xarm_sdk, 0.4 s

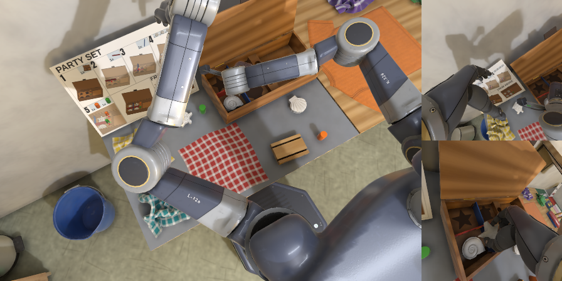R 554 -1 123, 0 0 -100, 67 -75 0, 17, tips 15 25 124, 16 68 125, 6 45 63, -10 42 56, -22 42 50. L 590 152 418, 0 0 -100, -100 0 0, 96, tips 15 12 123, 21 -106 124, 4 -106 125, -13 -107 122, -28 -104 102. Base. Camera 162 301 946, 29 -14 -95, -47 -88 -1
right.set_servo_cartesian([553.7, -1.1, 123.0, 180.0, 0.2, 41.8])
right.set_gripper_position(147)
right.move_thumb(15.1, 25.3, 124.0)
right.move_index(15.8, 68.3, 125.2)
right.move_middle(6.2, 45.3, 62.7)
right.move_ring(-10.5, 42.4, 56.1)
right.move_little(-22.0, 41.9, 50.5)
left.set_servo_cartesian([590.3, 151.8, 418.5, 179.9, 0.0, -90.0])
left.set_gripper_position(850)
left.move_thumb(15.1, 12.0, 123.1)
left.move_index(21.1, -105.7, 124.2)
left.move_middle(4.0, -106.2, 125.3)
left.move_ring(-12.5, -106.9, 121.5)
left.move_little(-28.1, -104.4, 102.2)
base.move(0.0, 0.0, 0.0)

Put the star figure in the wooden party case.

right.set_servo_cartesian([615.4, 24.1, 119.3, 179.8, 0.1, 37.3])
right.set_gripper_position(10)
right.move_thumb(16.1, 39.0, 120.7)
right.move_index(17.4, 54.5, 121.5)
right.move_middle(6.2, 44.6, 63.4)
right.move_ring(-10.7, 42.6, 55.8)
right.move_little(-21.6, 41.9, 50.4)
left.set_servo_cartesian([590.1, 152.4, 418.0, 179.9, 0.0, -90.0])
